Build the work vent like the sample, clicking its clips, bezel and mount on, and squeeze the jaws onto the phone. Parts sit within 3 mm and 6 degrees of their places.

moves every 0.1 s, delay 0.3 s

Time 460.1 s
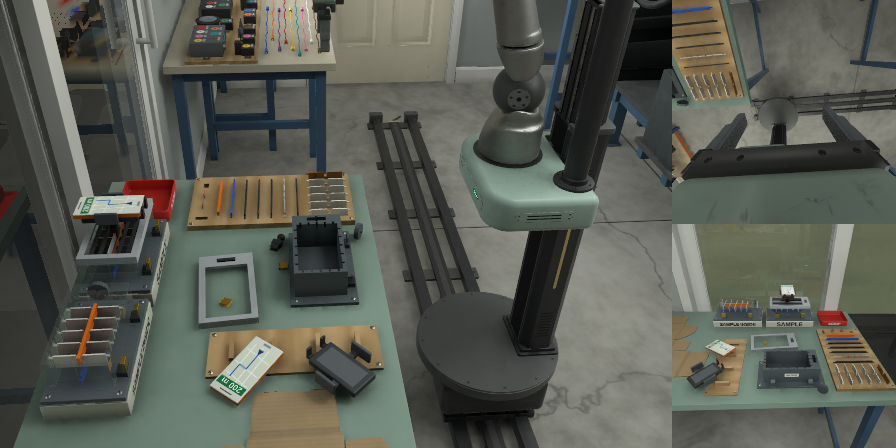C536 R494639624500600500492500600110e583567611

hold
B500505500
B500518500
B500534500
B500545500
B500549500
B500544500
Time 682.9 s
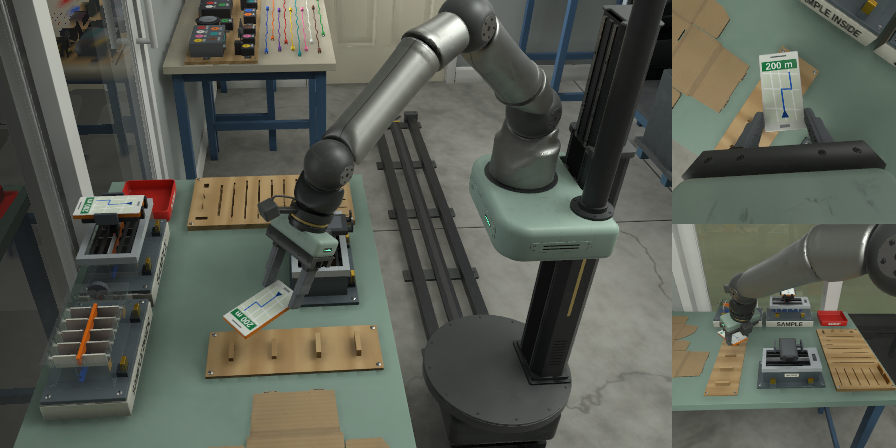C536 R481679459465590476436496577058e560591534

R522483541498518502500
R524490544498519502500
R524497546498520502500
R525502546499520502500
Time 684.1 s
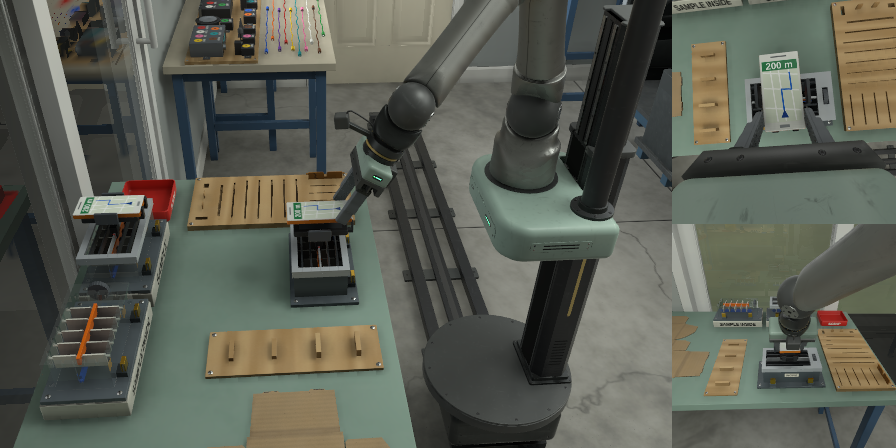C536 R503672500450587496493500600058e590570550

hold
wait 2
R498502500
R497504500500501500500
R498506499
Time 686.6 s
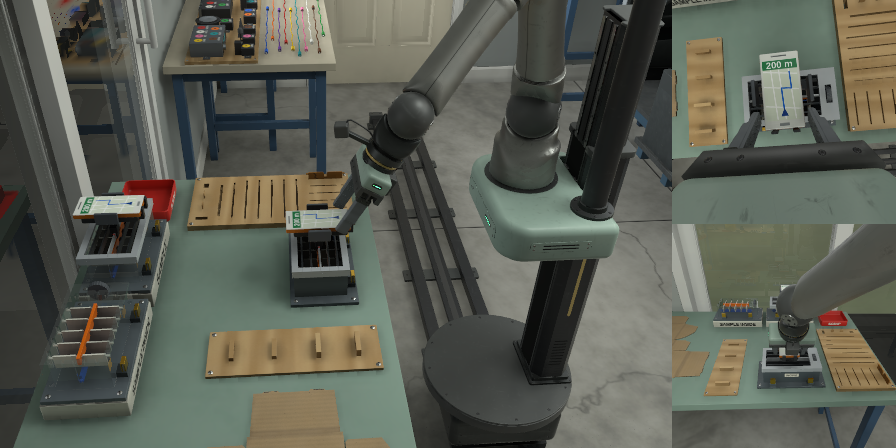C536 R504674500450587497493500600068e590571549

R479495499502500473524
R475502497502499468500
R479504497501499471500
R487512498500499482500
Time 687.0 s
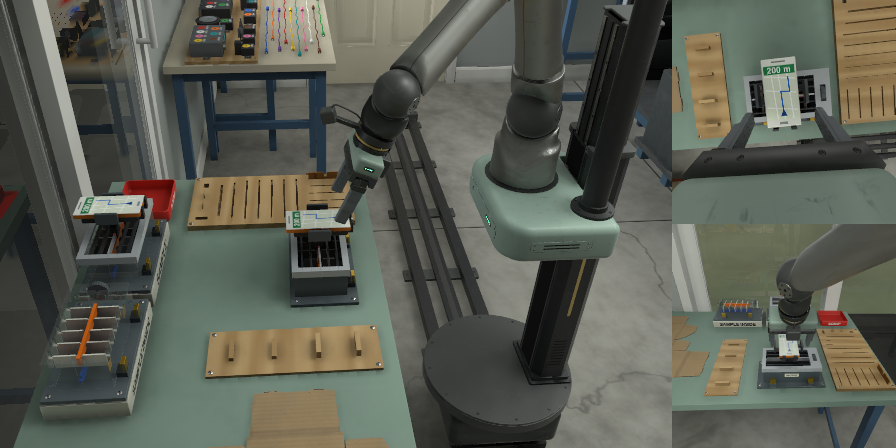C536 R500668500472596499494499600104e581573550

R496519500
R501518500500500499500
R500514500
R499510501
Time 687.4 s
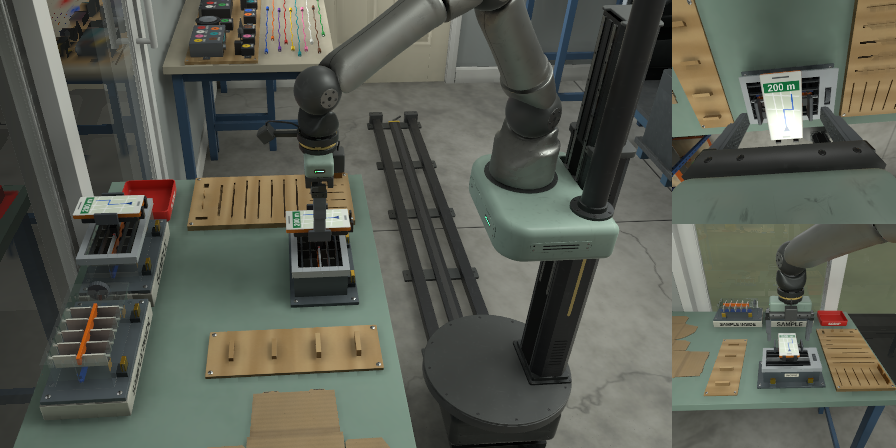C536 R494673499500600500492500600104e565582544

R500506500
hold
hold
hold
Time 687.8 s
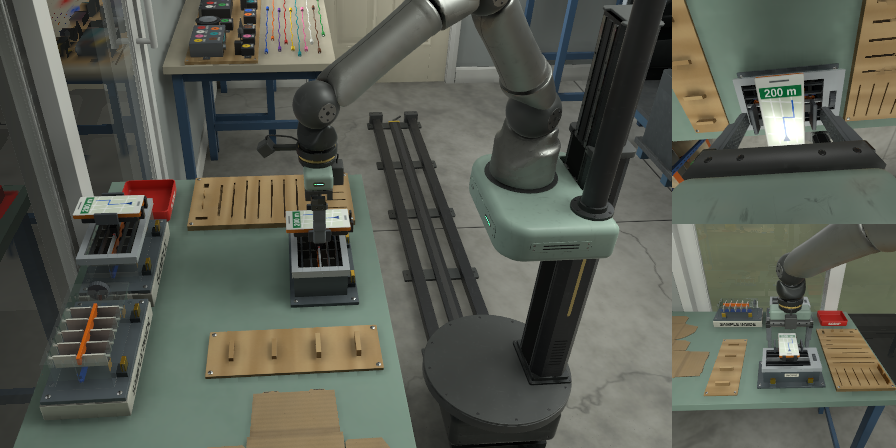C536 R494678499500600500492500600104e564583543

R500500501500500500495
hold
R500500500500500500495
hold
R500500500500500500495
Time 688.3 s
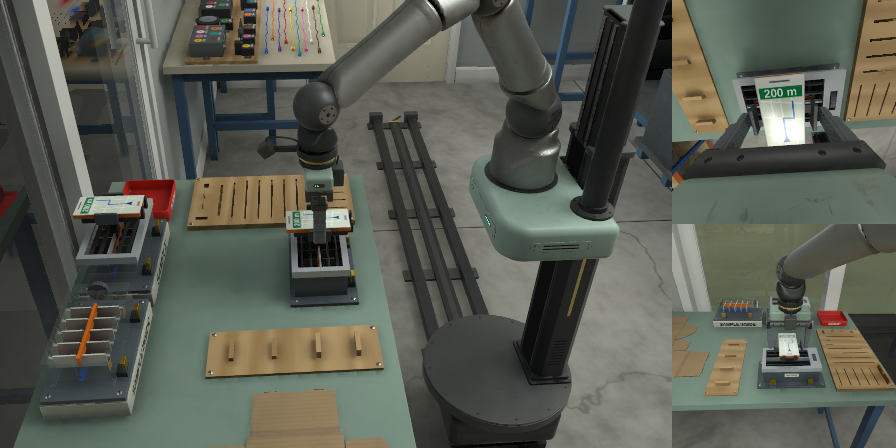C536 R494678499500600500492500600099e564583543

hold
R500500500500500500495
hold
R500500500500500500495
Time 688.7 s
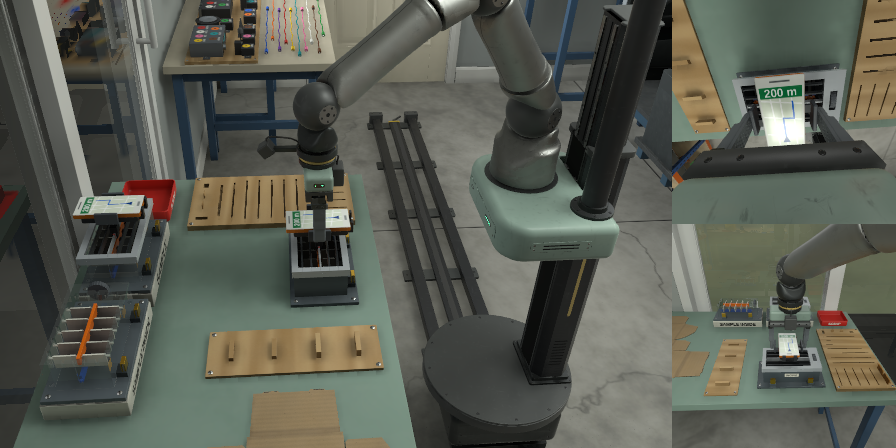C536 R494678499500600500492500600089e564583543

hold
R500500500500500500495
hold
R500500500500500500495
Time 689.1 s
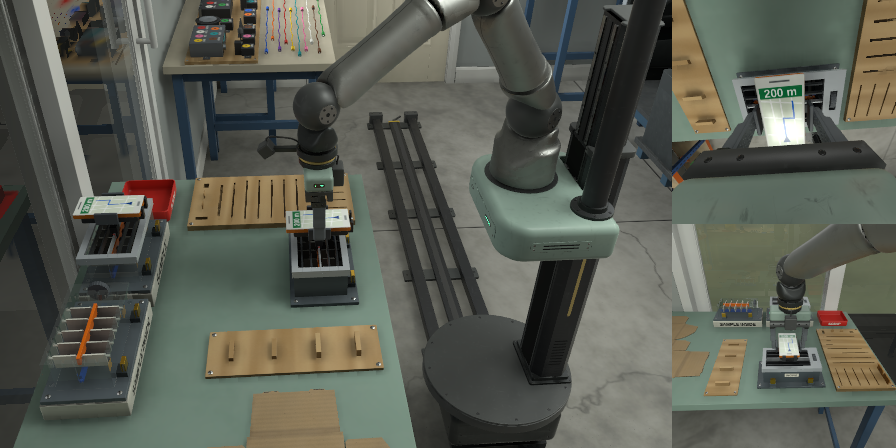C536 R494678499500600500492500600079e564583543

hold
R500500500500500500495
hold
R500500500500500500495
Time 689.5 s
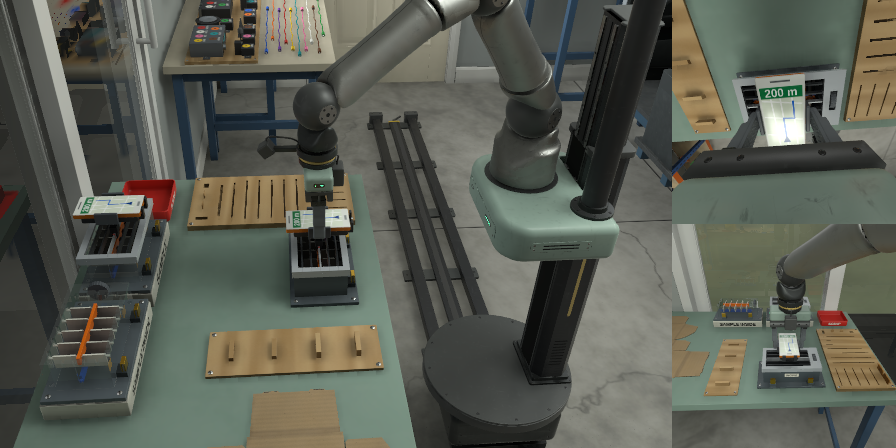C536 R494678499500600500492500600069e564583543

hold
hold
R500500500500500500521
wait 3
R500498500
R500495500
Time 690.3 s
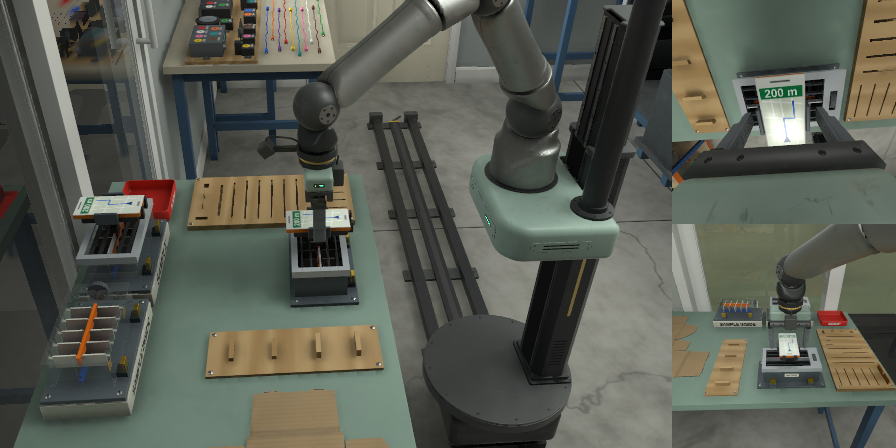C536 R494678499500600500492500600090e564583543

R500490500
R500483500
R500475500500500500505
R500468500
R500467500500500500504
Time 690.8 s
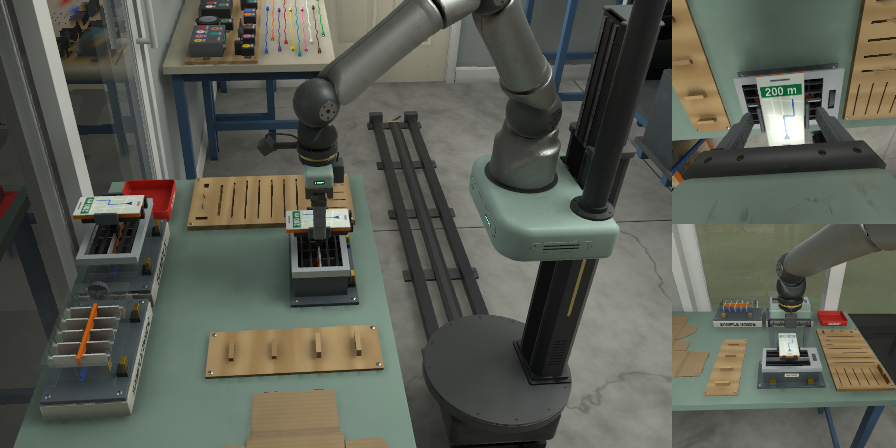C536 R494675499500600500492500600090e565582544

R500470500
R500477500
R500486500
R500493500
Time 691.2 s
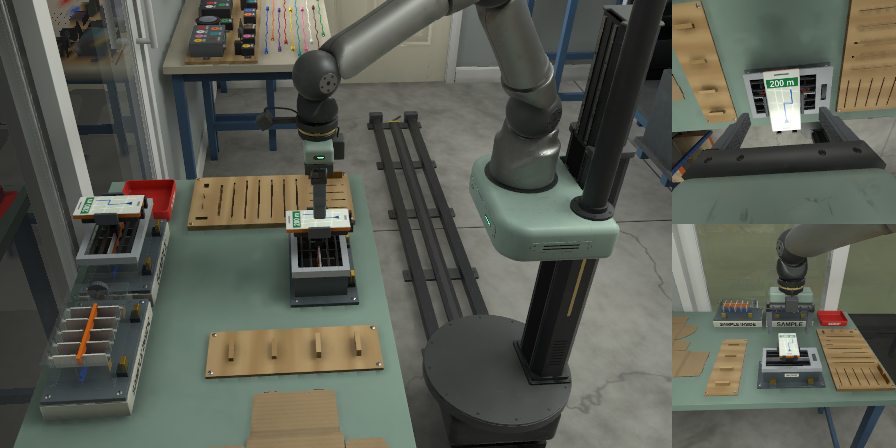C536 R494661499500600500492500600099e568580547

R500497500
hold
hold
hold
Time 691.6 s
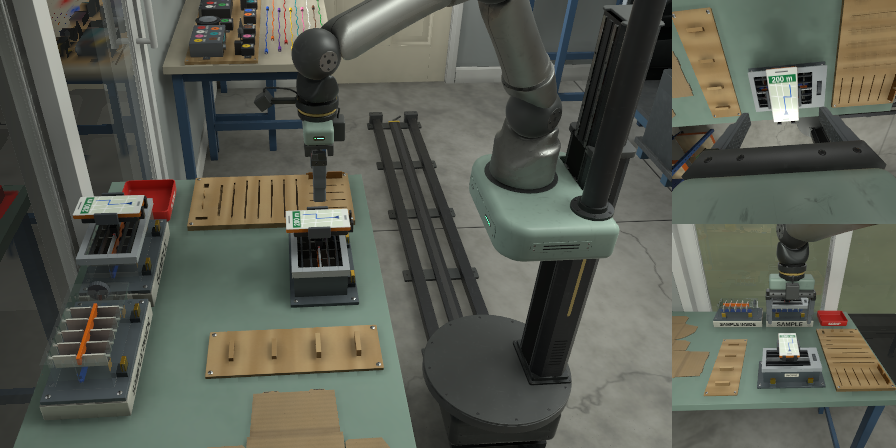C536 R494655499500600500492500600099e568579547

hold
hold
hold
hold
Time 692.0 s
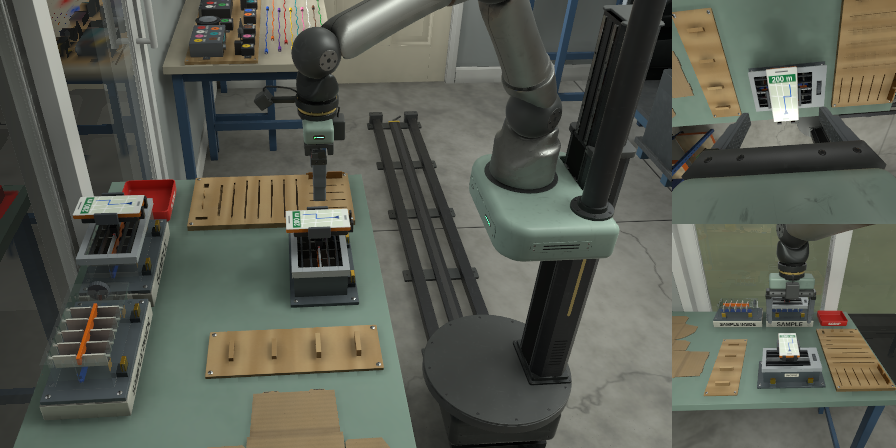C536 R494655499500600500492500600099e568579547

hold
hold
hold
hold
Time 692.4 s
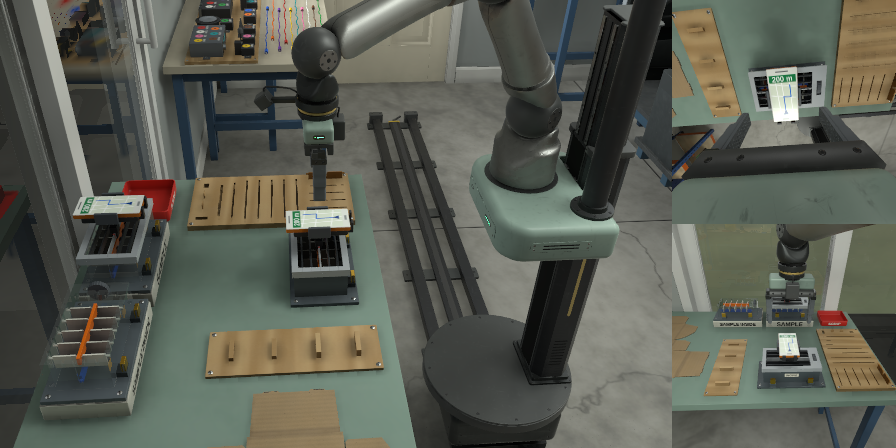C536 R494655499500600500492500600099e568579547

done
